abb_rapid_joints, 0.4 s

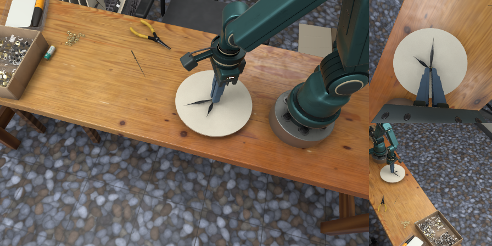R joints -13 15 128 0 36 166, 222 9 764, 0 0 -100, 45 -90 0, 5. Camera 229 371 1293, 8 -45 -89, -97 -25 4
MoveAbsJ [-12.9,15.5,127.8,0.0,36.4,166.4], vmax, fine, tool0;
g_MoveTo 4.9;

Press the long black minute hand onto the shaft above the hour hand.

MoveAbsJ [-12.9,18.0,128.8,0.0,32.9,166.4], vmax, fine, tool0;
g_MoveTo 7.4;
